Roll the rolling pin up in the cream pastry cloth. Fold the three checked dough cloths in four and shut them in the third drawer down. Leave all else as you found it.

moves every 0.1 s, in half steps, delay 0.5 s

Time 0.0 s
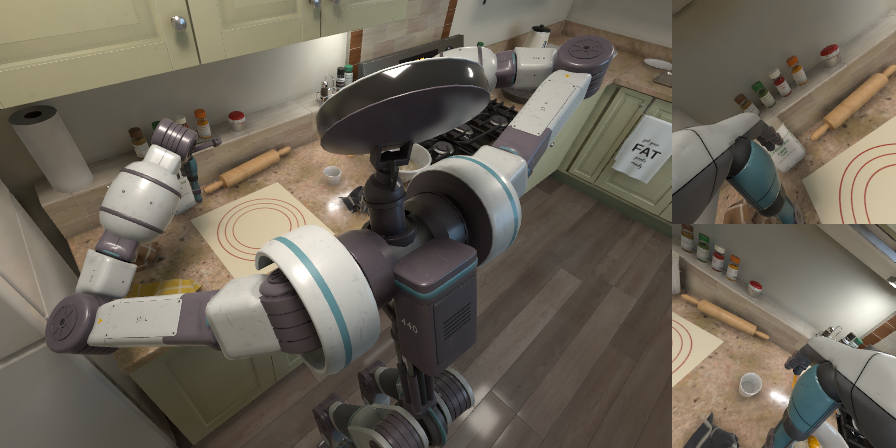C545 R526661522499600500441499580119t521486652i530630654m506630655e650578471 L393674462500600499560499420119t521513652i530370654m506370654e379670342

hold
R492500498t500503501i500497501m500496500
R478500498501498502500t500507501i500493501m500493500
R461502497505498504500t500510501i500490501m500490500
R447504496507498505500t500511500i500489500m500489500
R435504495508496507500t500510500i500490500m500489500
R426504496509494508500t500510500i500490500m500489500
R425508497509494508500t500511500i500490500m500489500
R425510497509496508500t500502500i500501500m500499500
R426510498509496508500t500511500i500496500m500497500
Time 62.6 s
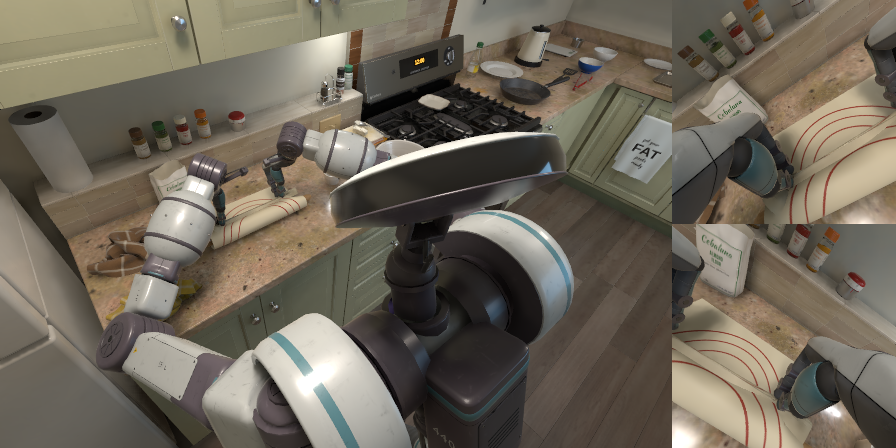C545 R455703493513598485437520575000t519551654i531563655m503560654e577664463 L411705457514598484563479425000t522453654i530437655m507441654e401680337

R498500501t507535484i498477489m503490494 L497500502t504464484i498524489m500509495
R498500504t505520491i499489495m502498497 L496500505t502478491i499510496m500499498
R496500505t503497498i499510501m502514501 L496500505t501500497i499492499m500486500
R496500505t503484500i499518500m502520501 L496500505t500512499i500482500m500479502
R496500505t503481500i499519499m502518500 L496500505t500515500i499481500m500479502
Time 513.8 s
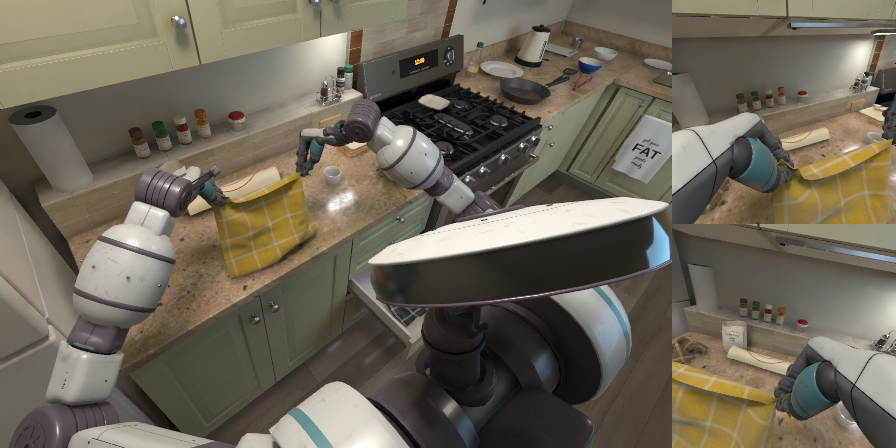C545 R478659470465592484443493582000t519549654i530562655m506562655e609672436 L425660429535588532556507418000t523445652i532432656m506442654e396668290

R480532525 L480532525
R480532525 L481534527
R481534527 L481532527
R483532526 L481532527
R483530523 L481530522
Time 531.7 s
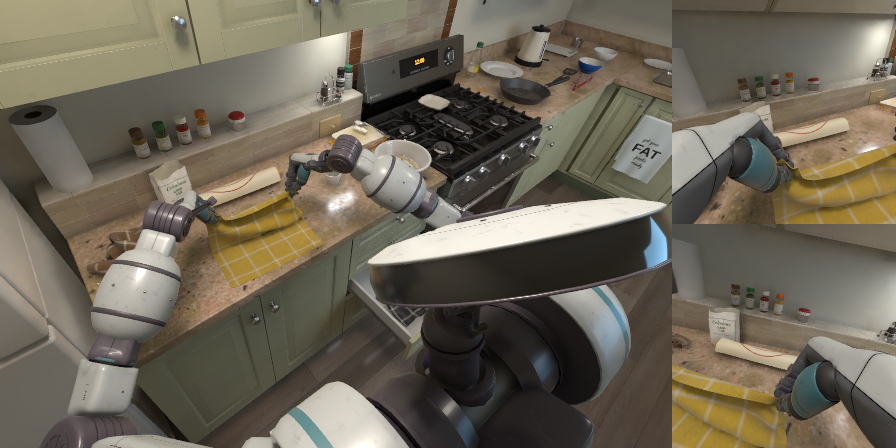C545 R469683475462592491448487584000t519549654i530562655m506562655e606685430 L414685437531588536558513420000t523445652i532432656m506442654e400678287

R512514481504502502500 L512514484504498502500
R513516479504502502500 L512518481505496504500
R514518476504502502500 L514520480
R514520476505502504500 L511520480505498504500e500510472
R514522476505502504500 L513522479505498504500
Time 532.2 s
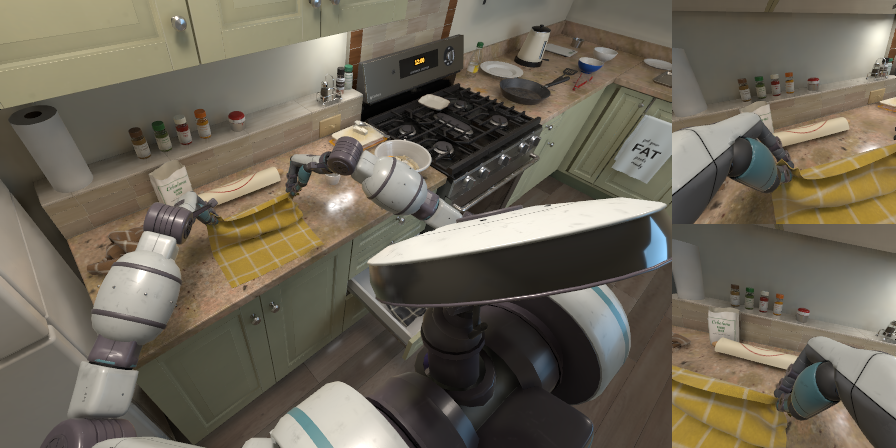C545 R470684474461592492449485585000t519549654i530562655m506562655e608686429 L415686435530588537558514420000t523445652i532432656m506442654e400679285

R513522479504502502500 L513522479505496504500
R513520479504502502500 L514520480504496502500
R515522478504502502500 L514520480503498505500
R515522478506502503500 L514522480503498505500
R515522478506502503500 L514522480505496504500
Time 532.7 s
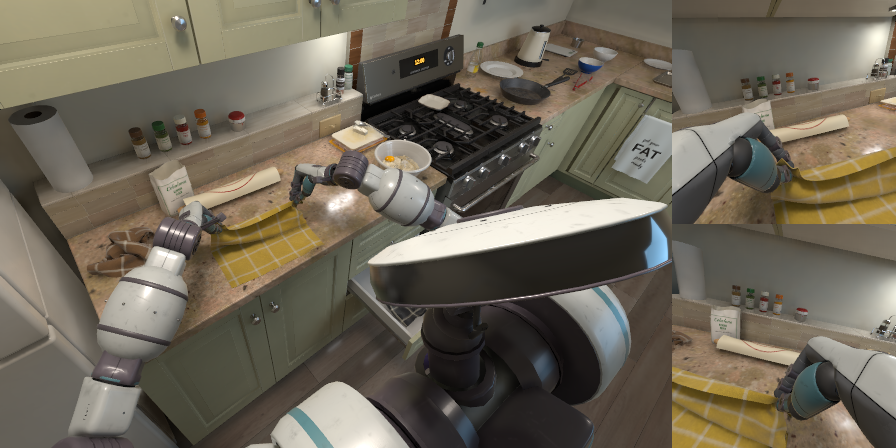C545 R473688469458591496451481585000t519549654i530562655m506562655e613689426 L418691431526588541560519422000t523445652i532432656m506442654e401683280

R513522479505502504500 L512522481505496504500
R513522479505504504500e528512480 L512520481506496506500
R514524480507504505500 L512522481506496506500
R513524479507502505500 L512522481506498506500
R513526479505502504500 L512522481503498505500
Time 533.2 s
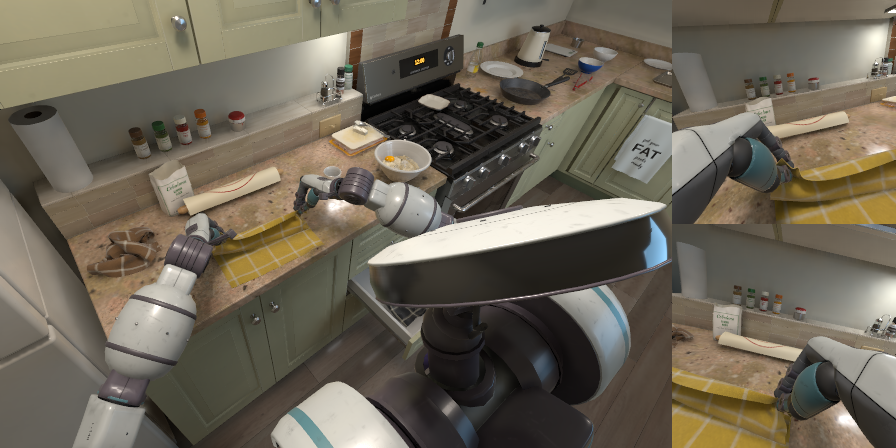C545 R477694463455590502453475585000t519549654i530562655m506562655e621694420 L422697425521587545561524425000t523445653i532432656m506442654e403688272

R512522481505502504500 L512520484503496505500
R512520484504502502500 L510518485505496504500
R509516488504502502500 L509516488
R506512490504502502500 L507510492502498503500
hold
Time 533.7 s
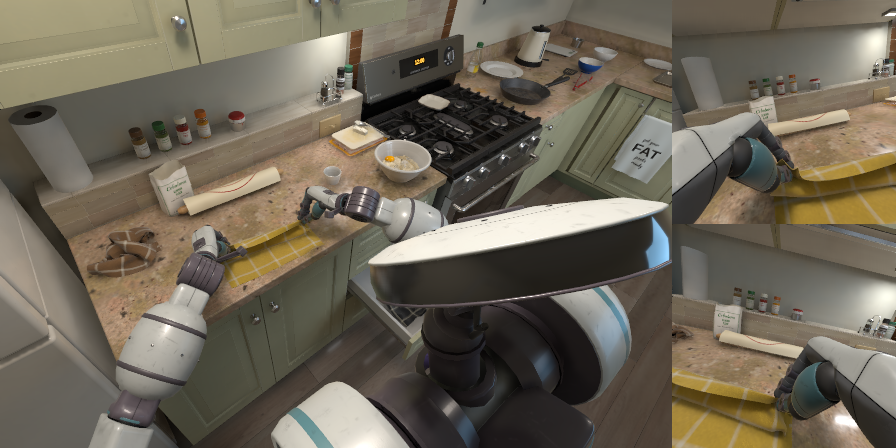C545 R480700458452587508457469584000t519549654i530562655m506562655e628698414 L425702420516585549562531427000t523445653i532432656m506442654e406693265

hold
hold
hold
hold
hold
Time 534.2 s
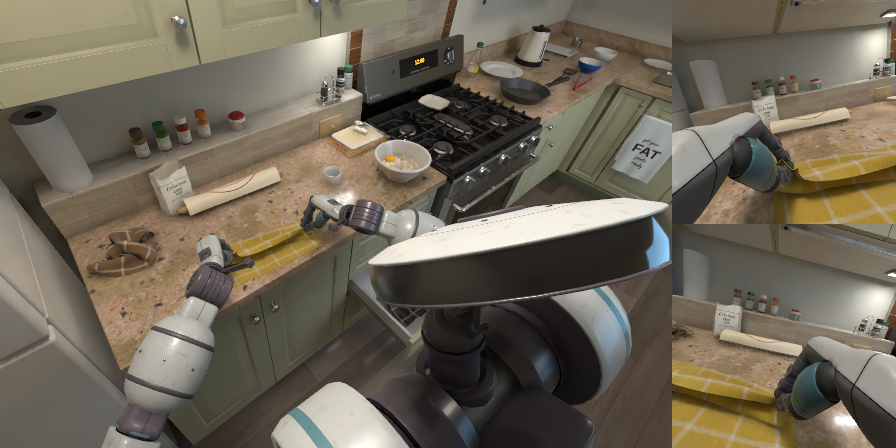C545 R482704454450586511459465584000t519549654i530562655m506562655e631701410 L427705418512585552562534430000t523445653i532432656m506442654e409697262

R504500495 L502502496
R507502492503502501500 L503502494503500501500
R511502487 L506504490504498502500e500502488
R512502481504502502500 L509504488504498502500e502504487
R513502479504502502500 L511506487504498502500
R515506478504502502500 L511506487504498502500
R517508477504502502500 L510508485504498502500
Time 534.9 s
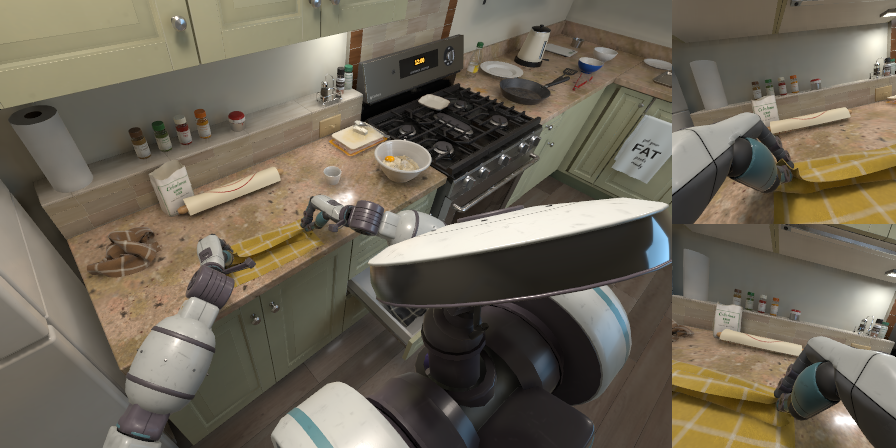C545 R483704454450586511459465584000t519549654i530562655m506562655e632701409 L427705418512585552562534430000t523445653i532432656m506442654e409697261

R517508477505502504500e524504482 L512508484504498502500
R515510478505502502500e521504481 L510508485504498502500
R515510478505502502500e518508478 L511510487505496504500
R513510479505502502500e517510477 L509510488506496503500
R515514478507502501500 L511514487506498503500
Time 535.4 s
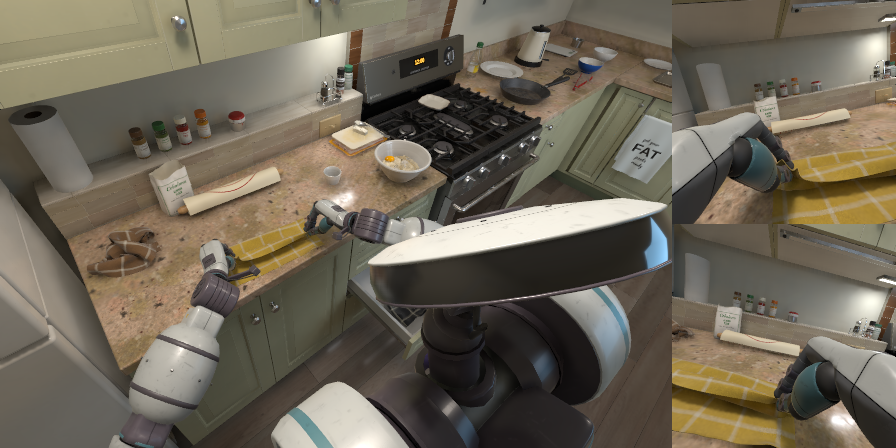C545 R486705449449584515461462584000t519549654i530562655m506562655e636703405 L429707415509583555563538432000t523445653i532432656m506442654e411699258

R511510480507502501500 L507508489505498504500
R511512482505502502500 L507510489504496502500
R508510486 L505508493
R506508490503502501500 L504506495503498501500
R504504495
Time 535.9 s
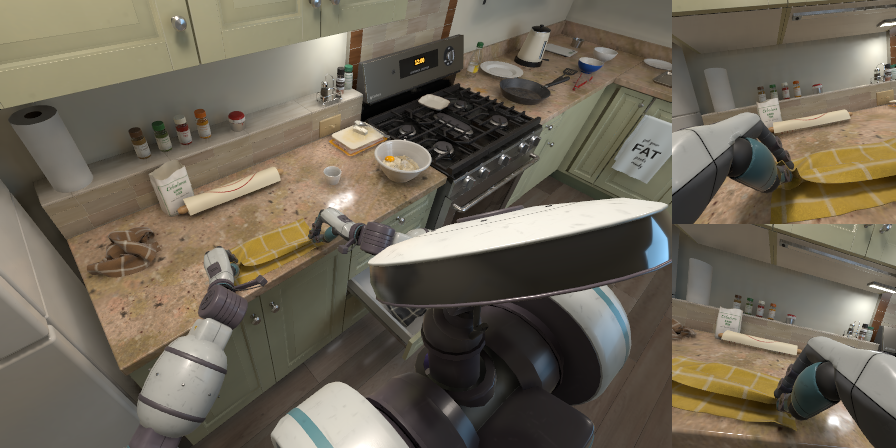C545 R490707444447583520463457582000t519549654i530562655m506562655e641705399 L432709411506581559563542435000t523445653i532432656m506442654e414703253

R502502499502500499500 L500502500
hold
hold
R502500499t507536483m501488493 L502500499t503469485
R502498496t505524489i499486493m500496495 L502498496t501481490i497517492m501501497
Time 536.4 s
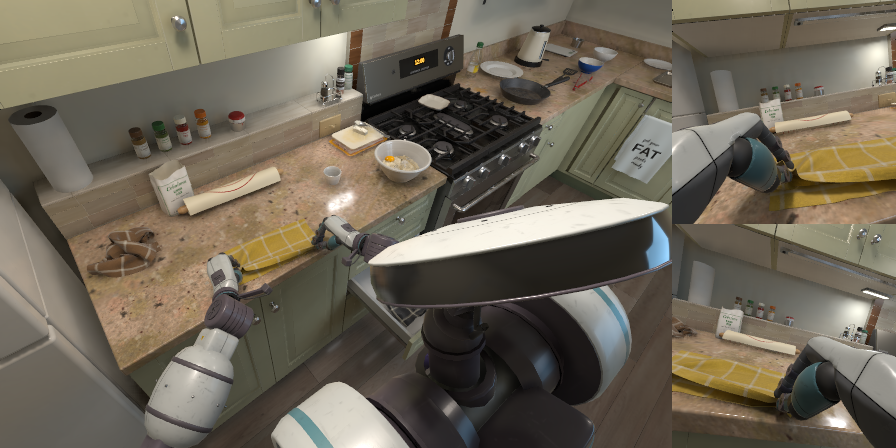C545 R492709440447581524465453581000t519549654i530562655m506562655e643708395 L433711409504579561564545438000t523445653i532432656m506442654e417706251

R502496496t503501497i500506499m499511499 L503496494t499504498i498499497m500486500
R504494495t502485499i499519500m499516499 L503494494t499521501i498483500m500477501
R504494495t502481501i498520501m500516500 L503494494t499525502i499485499m500478502
R506492494t501481502i499519500m500514501 L503492494t499523502i499486500m500483501
R506492494t500492501i500507500m500508501 L503492494t499509500i500496499m500493500
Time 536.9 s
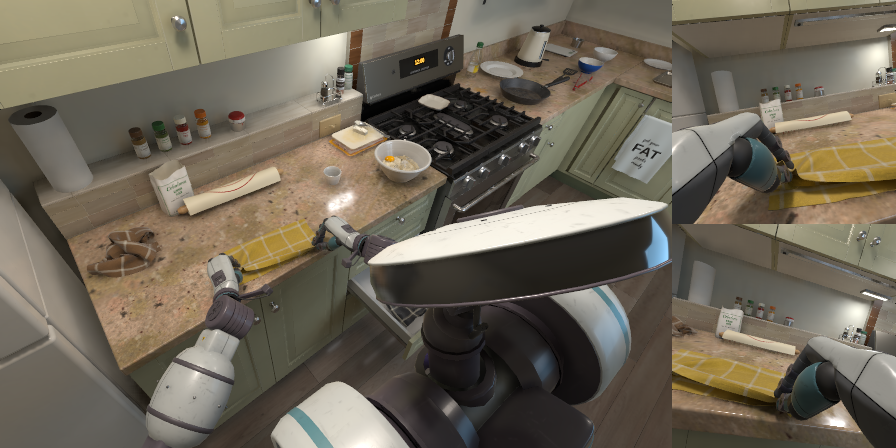C545 R493709440447581524465453581000t519549654i530562655m507562655e643707395 L433711409504579561564546438000t523445653i532432656m506442654e417706251

R506490494t500499500m500503500 L502492495t500501500m500498500
R504492495 L501492493i500501500
R505492497i500499500 L500492491
R506492499 L498492492
R506492499 L497492495
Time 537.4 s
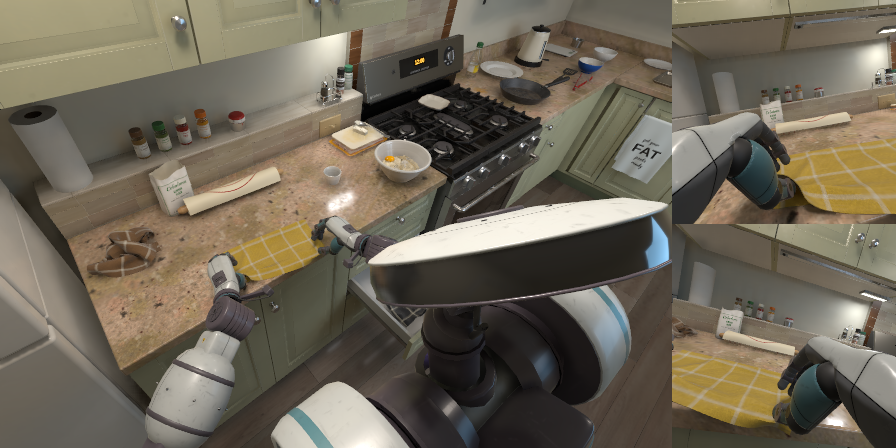C545 R494708439447581525465453581031t521532653i529584655m506582654e645707395 L434709407504579562564546438032t521469653i530415654m506417654e417705249

R504492500 L498492497
L498496497
hold
R500500500
hold
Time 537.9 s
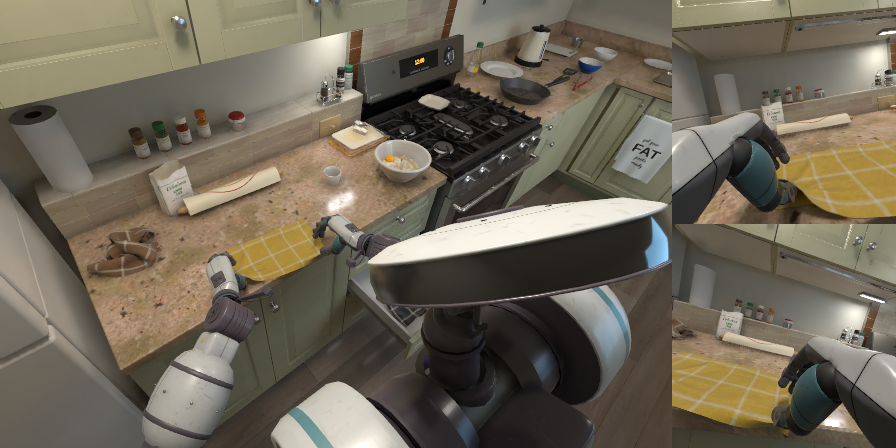C545 R495706438447581524465453581031t521532653i530584655m506583654e646706395 L434707406504579561564546438032t521468653i530416654m506416654e416704248

hold
R508490498 L498490492
R515478494e515480510 L497480483e486480487
R523466492e522470515 L496466472
R526460490 L496460468498502501500
R521458493500494496500 L495458475497506502500
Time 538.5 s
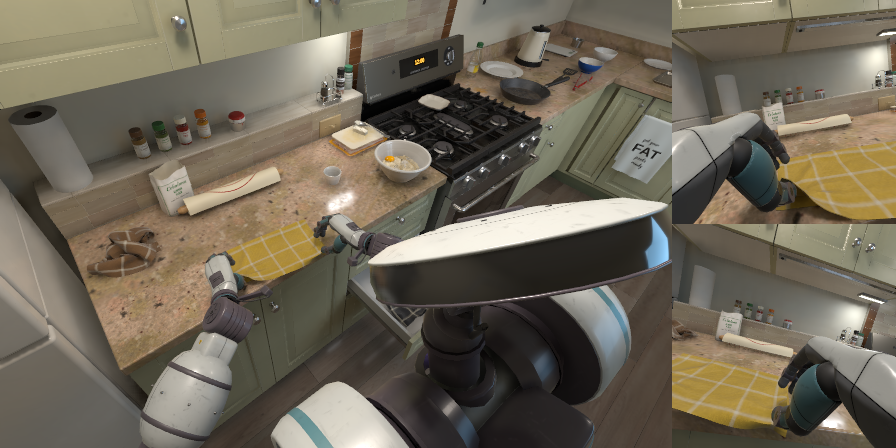C545 R496705438447581524465453581031t521532653i530584655m506583654e646705395 L434706405504579561564546438032t521468653i530416654m506416654e416703248

R512460498498488492500 L498460488493510504500
R505464504498480488500 L497462499489518504500
R499466507498472485500 L497464506485524506500
R498466508497470483500 L497464506482526505500
R496468509497470483500 L497464506481526506500
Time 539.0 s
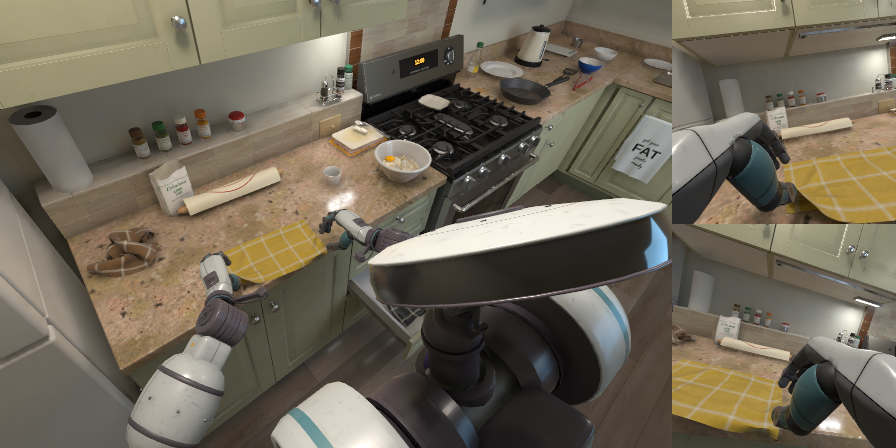C545 R501696436447582524463453580031t521532653i530584655m506583654e651698399 L433698399504579561562546436031t521468653i530416654m506416654e411696243

R495468512497470483500 L493464508482526505500
R494470515496468484500 L491468512483526507500
R489472518497468486500 L490472515483526507500
R487476521498470485500 L488472519482526505500
R483480526497470483500 L483476523482526505500
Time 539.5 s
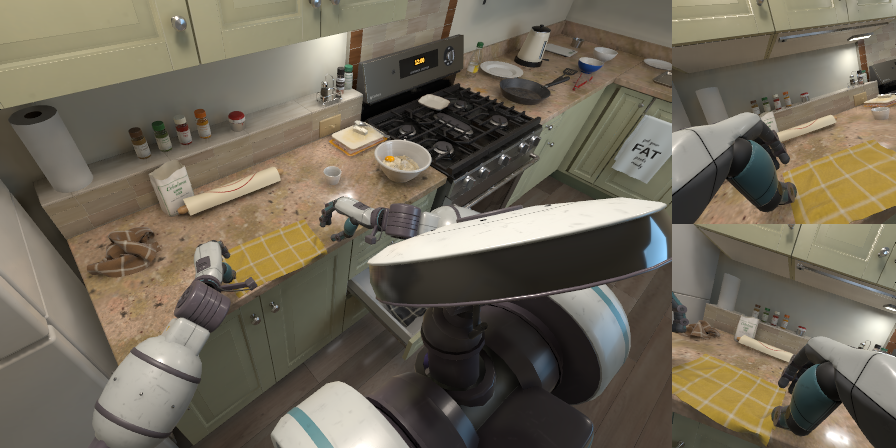C545 R501688437455589512441460570031t521532653i530584655m506583654e655679412 L433689399510587548546539420031t521468653i530416654m506416654e400681247

R477482529496470484500e457478538 L484478528482526505500
R475488533497472486500 L480484530485522506500e486468549
R477492532498476488500 L480488530487520505500e490470547
R480494525499480489500 L484492525489516504500
R486496520499486494500 L490496519492512502500
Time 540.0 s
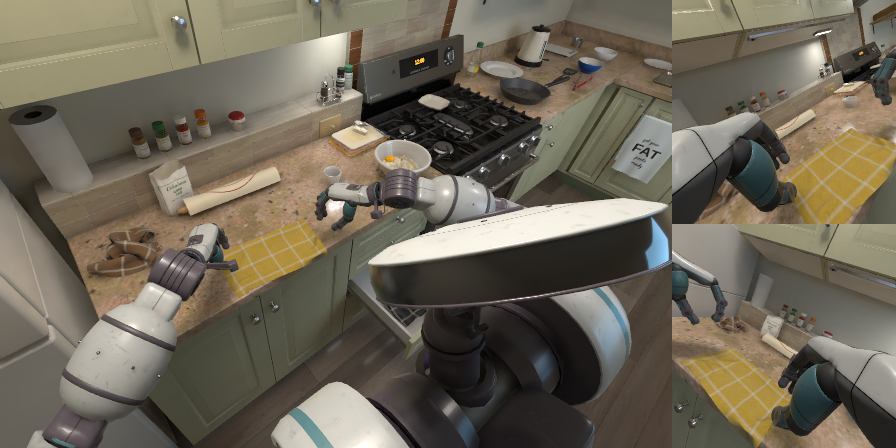C545 R499682441468595500419472551031t521532653i530584655m506583654e650667421 L430682402513594532524528407031t521468653i530416654m506416654e393668255

R491498512 L493498508497506502500
R498498504500498500500 L497498502
hold
hold
hold
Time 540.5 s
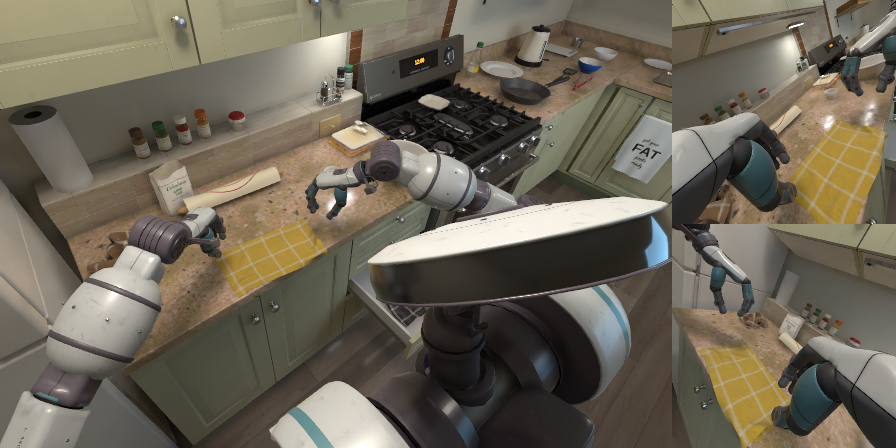C545 R494680447478597493408482535031t521532653i530584655m506583654e640666428 L426680408513597519508518402031t521468653i530416654m506416654e391663265

hold
hold
hold
R494502506501504497500t500496500i500503500m500504500 L498502505498496501500t500503500i500497500m500496500
R485504513502508495500 L496506514497492502500
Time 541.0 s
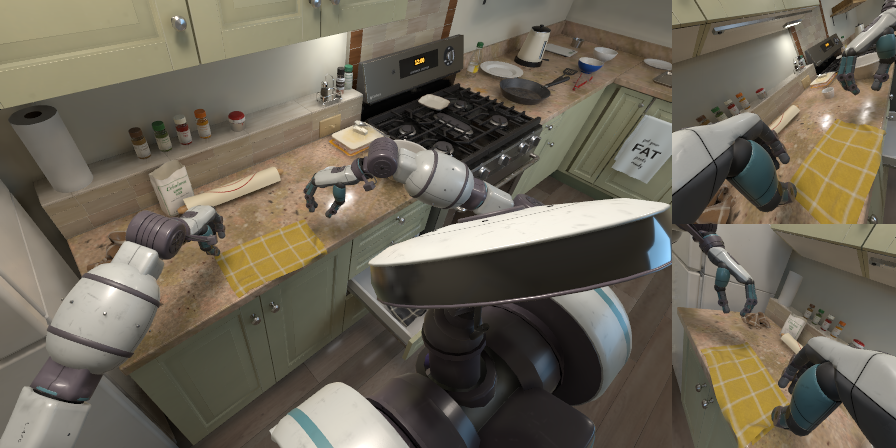C545 R494680448479597492407482533031t521532653i530584655m506583654e638666429 L425680409513597518506518402031t521468653i530416654m506416654e391662267

R475510521502514495500i500503500 L494510522494488501500t500503500
R469514527501518493500 L491516528492486502500
R467518530501520490500 L490520531492482502500
R464518530501522490500 L491522533491480505500
R466524529501524490500 L490524531491478505500
R467524528503524489500 L490526531491478505500
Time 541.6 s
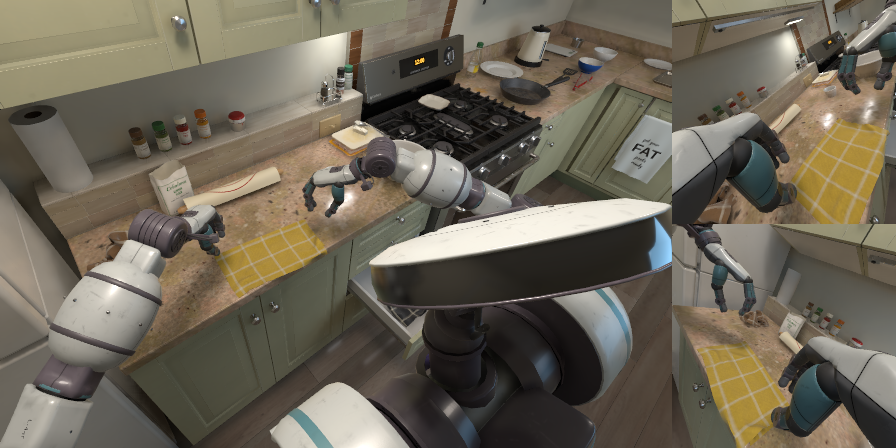C545 R492680449481598494408484536037t521529653i530586655m506587654e634667430 L425680411512598517510516402037t521470653i530413654m506413654e391662270

R469528527503524489500 L491530528491478505500
R468528525503524489500 L492530527490480506500
R472532523503524489500 L493532525490480506500
R473532522503524489500 L493534525491478505500
R477534520504524491500 L492534523491478505500
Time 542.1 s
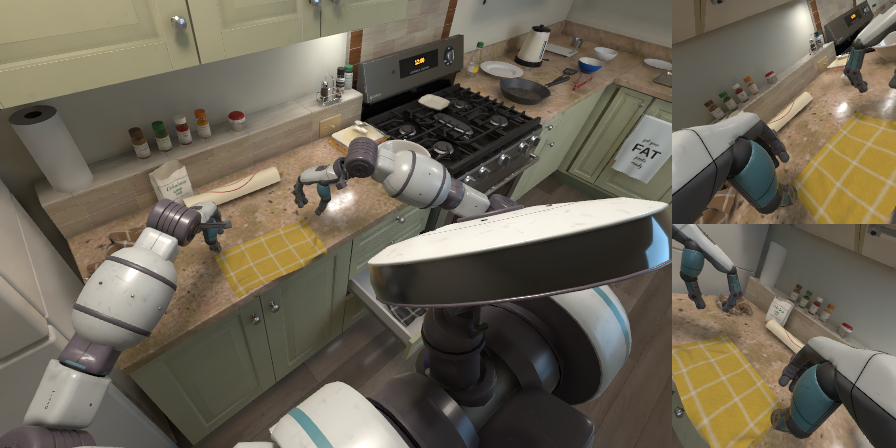C545 R484684456487599496415491552038t521528653i530587655m506587654e622671433 L422685418507599511524509403038t521471653i530413654m506412654e393664280

R478534517502522492500 L494536522493480504500e512504537
R479540516502520496500 L493538520496484505500
R482542517503518498500 L494542517499484503500
R488546511503516501500e485516494 L495546512500486500500
R492546507503512501500 L497544506500490500500
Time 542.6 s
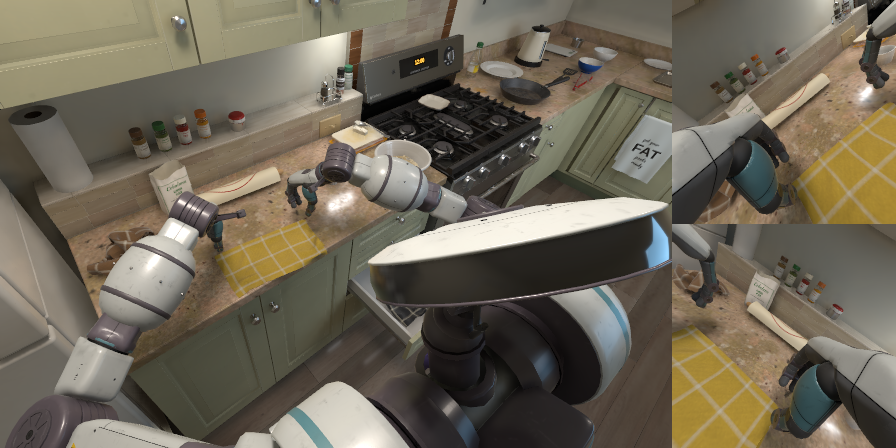C545 R476693464497600499429499570038t521528653i530587655m506587654e606675435 L419694425502600503544502410038t521471653i530413654m506412654e397667293

R498544504 L499544503
R499538498500502500500 L501540502
R500528500 L500532500
R500522500 L500522500
R500512500 L500512500500498500500
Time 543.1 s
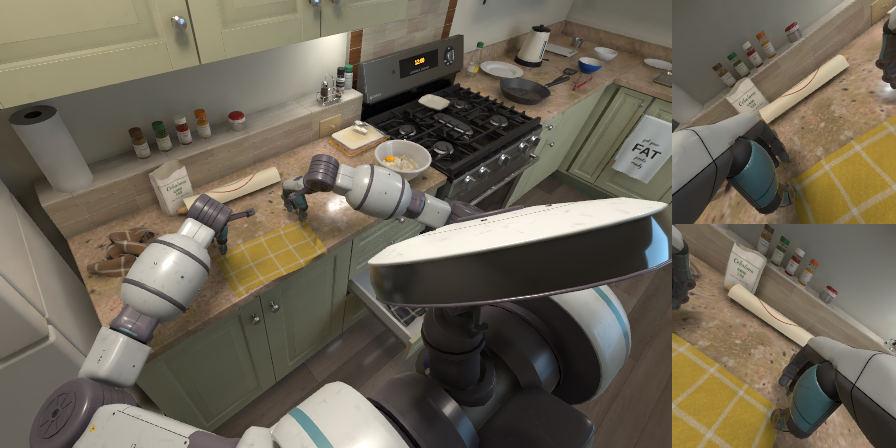C545 R472704468500600501442499581039t521528653i530587655m506587654e600679434 L417705429501600500556500417038t521471653i530413654m506412654e400671298

hold
R500500500 L500500500500500500500
hold
hold
R500504500 L500504500
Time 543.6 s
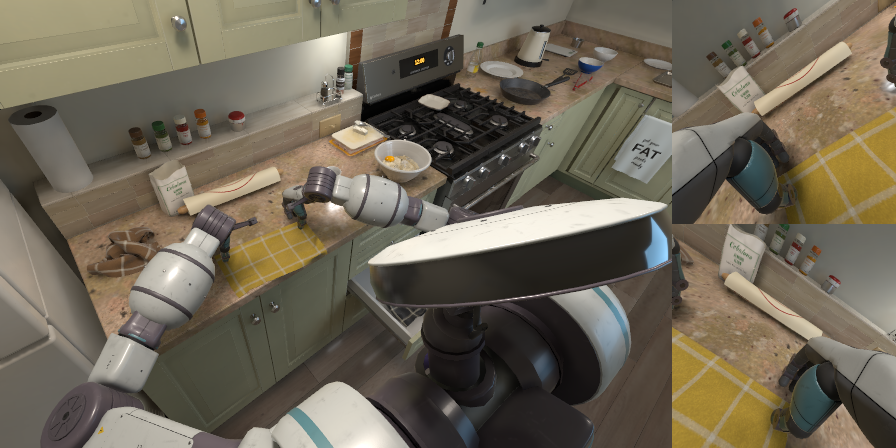C545 R472712468500600501443499582039t521528653i530587655m506587654e600682432 L417713429500600500557500418038t521471653i530413654m506412654e401674297

R500506500 L500506500
R500510500 L502510499
R500508500 L500508500
R500510500 L500508500
R500508500 L500508500
R500510500 L500510500
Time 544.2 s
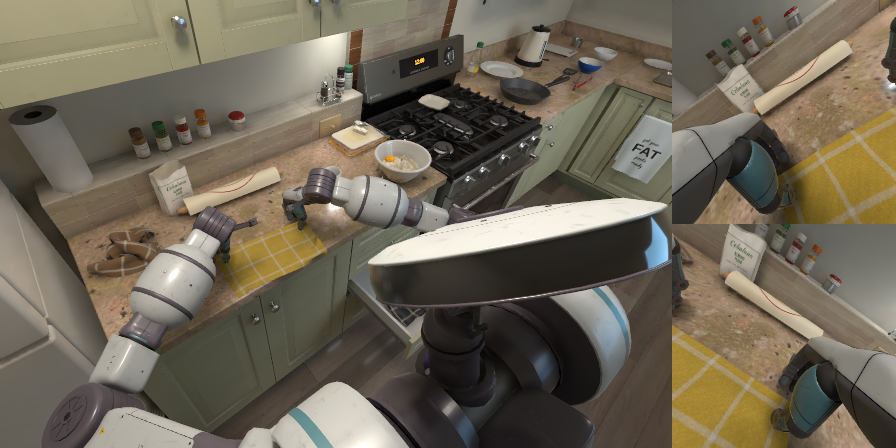C545 R472713468500600501443499582039t521528653i530587655m506587654e600683432 L417714429500600500558500418038t521471653i530413654m506412654e401675297

L500512500
R501512502
Lt500501500
hold
Lt500502500
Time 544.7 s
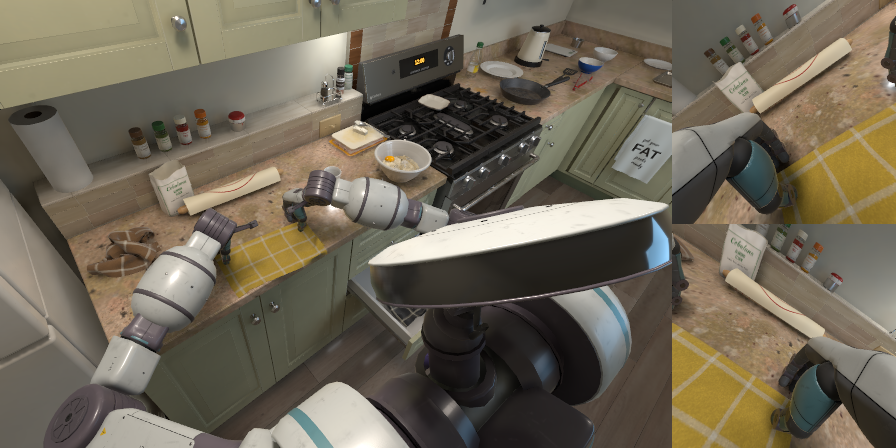C545 R472714468499600501443499582038t521529653i530587655m506587654e600683431 L418715429500600500558500418038t521471653i530413654m506412654e402675297

hold
R501510502 L499510503500500500500
Lt501502501
L498510501498500501500
Rt501499501 L498510501t501502501
L498510501500500500500
hold
Lt501503501
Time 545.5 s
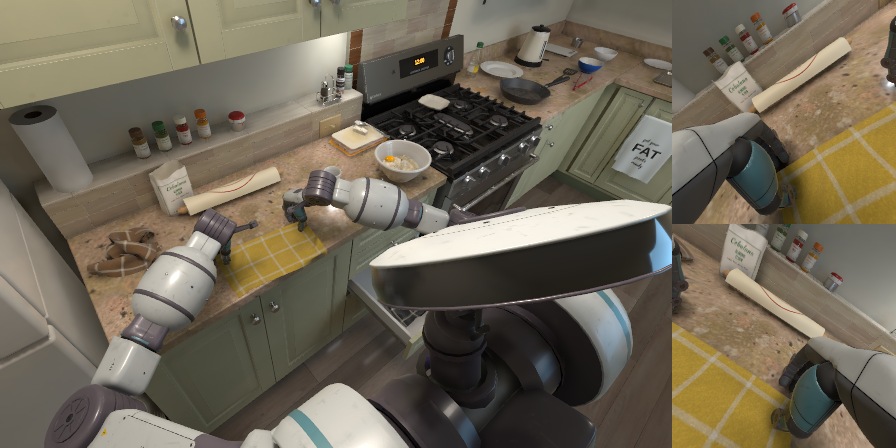C545 R472714468499600501443499582038t521529653i530588655m506587654e600683431 L418716429501600499558499418038t521471653i530413654m506412654e402676297

R498510501t500498500
hold
hold
Rt500502500i500498500m500499500 Lt500499500i500501500m500501500
Rt500505500i500495500m500496500 Lt500495500i500504500m500504500
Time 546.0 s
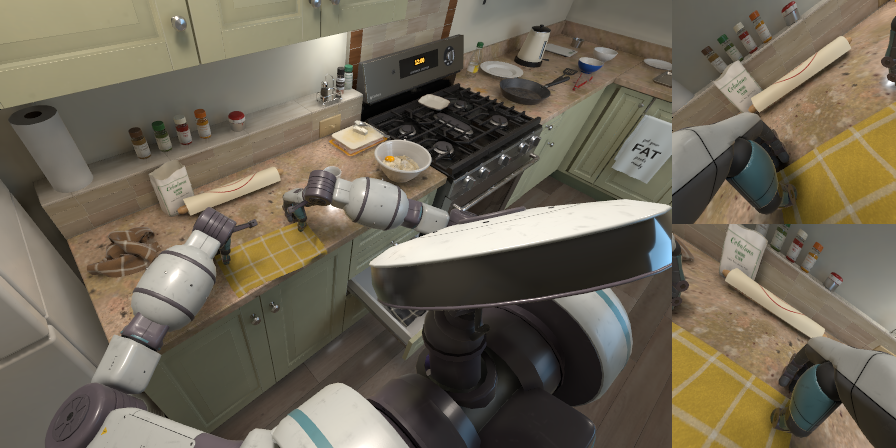C545 R472714468500600500443499582038t522529654i530588655m506587654e600683431 L418716429501600498557498418038t521471653i530413654m506412654e402675298

hold
R501510502t500505500i500494500m500496500 L498510501t500495500i500504500m500504500
Rt500506500i500494500m500496501 Lt500495500i500504500m500504500
Ri500494500m500496501 Lt500495499i500504500m500504500
Rt500506500i500494500m500495500 Lt500495499i500504500m500504500
Rt500507500i500494500m500494500 Lt500495500i500504500m500505500
Rt501508500i500494500m500494500 Li500504500
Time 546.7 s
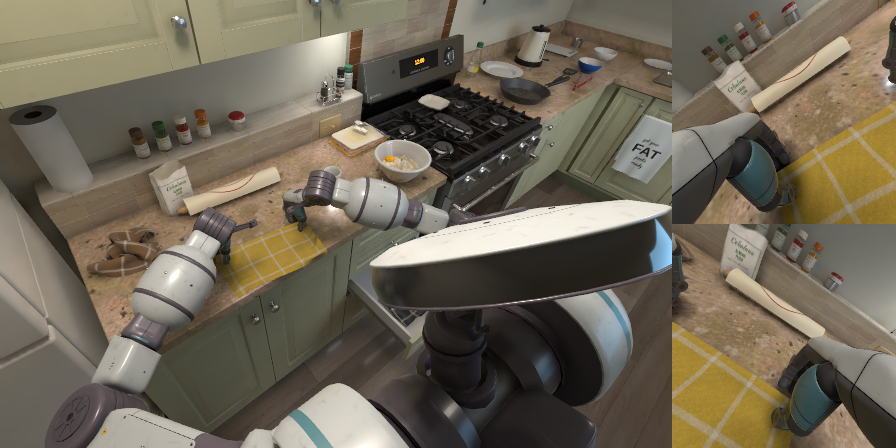C545 R472714467500600500443499582032t521531654i530582655m506584654e600683431 L418716429501600498557498418031t521468654i530417654m506416654e402675298

Rt501509499i500494500m500495500 Lt500496500i500504500m500505500
Rt501510499i500494500m500494500 Lt500495500i500504500m500505500
Rt500510499i500494500m500494500 Lt501494500i500504500m500505500
Ri500493499m500494499 Li500504500m500505500
Rt500509499i500493499m500494499 Lt501494500i500505500m500505500
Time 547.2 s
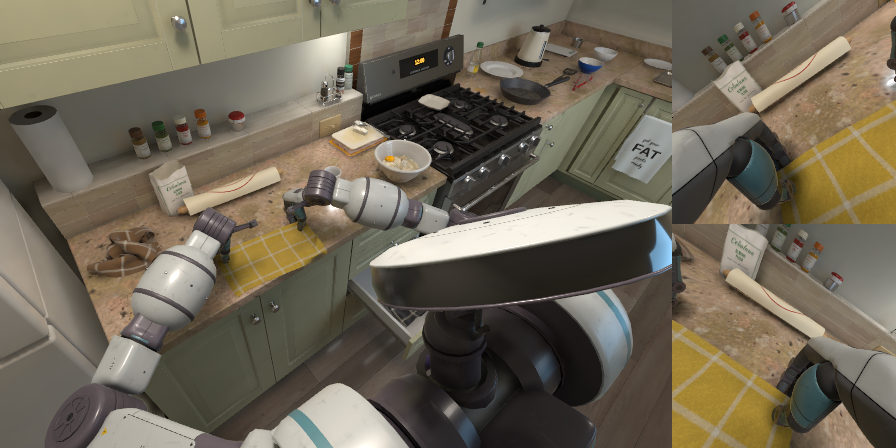C545 R472714467500600500443500582019t521535654i530573655m506576655e600683431 L418716429501600499557498418020t521464653i530423654m506423654e402675298

Rt500509499i500494499m500494500 Lt500493499i500505500m500505500
Rt501510499m500495500 Li500505500m500505500
Rt501505499m500495500 Lt500494500i500505500m500505500
Rt501514496i500492497m500497498 Lt500495500i500506500m500505500
Rt503527491i499484494m501493496 Lt501500500i500506500m500506500
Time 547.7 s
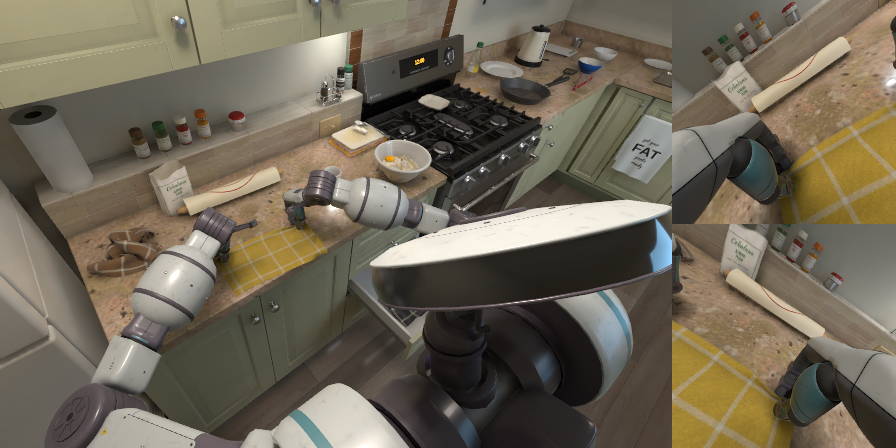C545 R472714467500600500443499582005t521541654i530566655m506568655e600683431 L418715429501600499557498418010t521459654i530428655m506429655e402675298

Rt504539484i498476489m501489494 Lt501492498i500506498m500503499
Rt505541482i498474488m501489494 Lt502477492i499515494m501507496
Lt504464486i499521490m501510494
Lt505460483i499523489m501512494
Li499524488m501511494
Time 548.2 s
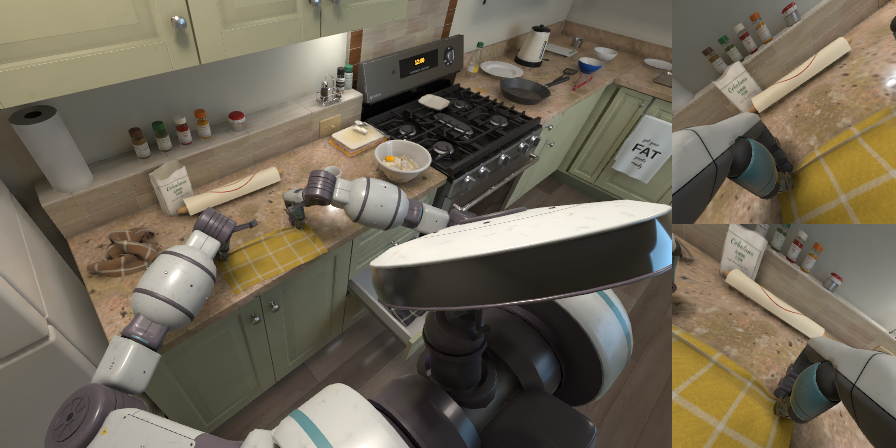C545 R472714467499600501443499582000t521544655i530563655m506562654e600683431 L418715429501600499557498418000t521455654i530434656m506436655e402675298

hold
Lt505463483
L498512501
hold
hold
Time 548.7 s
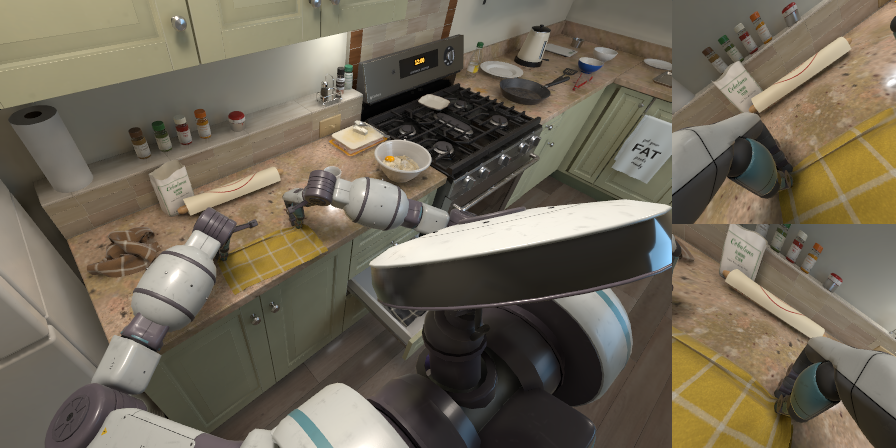C545 R472714468499600501443499582000t521545654i530562655m506560653e600683431 L418716429501600499557498418000t521452654i529434656m505439654e402675298

hold
hold
hold
L498510501
hold
hold
L498512501
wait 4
R501508502 L498506501
R501502502 L498500501
R501494502 L498492501
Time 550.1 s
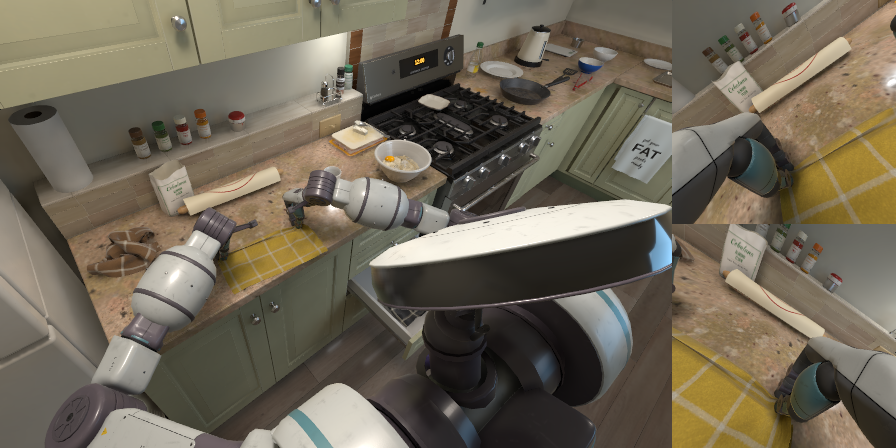C545 R472714468499600501443499582000t521545654i530562655m506560653e600683431 L418716429501600499557499418000t522452654i531435656m506438654e402675298

R501486502 L500484500
R500478500 L502476499
R500474500 L502472499
R500472500 L500472500501500502500
R500474500499500498500 L500474500
R500474500 L500474500
R500474500 L500472500
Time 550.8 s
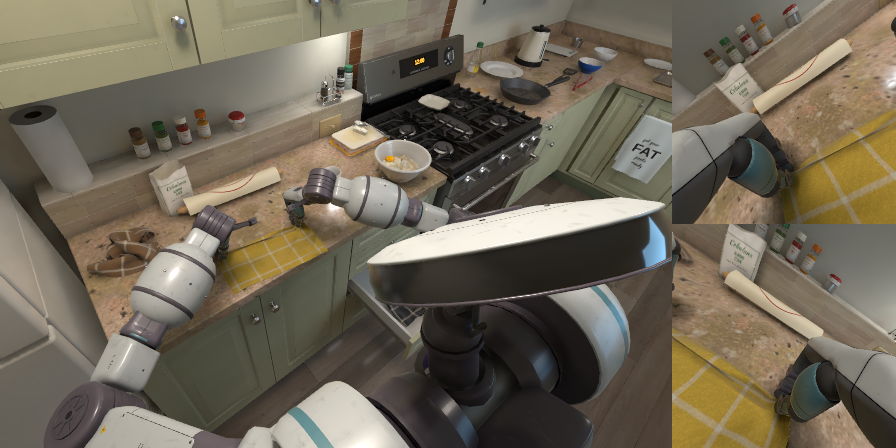C545 R472711468500600501443499582000t521545654i530562655m506560653e600682432 L418712429501600499558498418000t522452654i531435655m506438654e401674298

R500476500 L503476501
R500478500 L503478501
R500484500 L500484500500500500500
R500490500 L500488500e496488500
R500496500499500498500
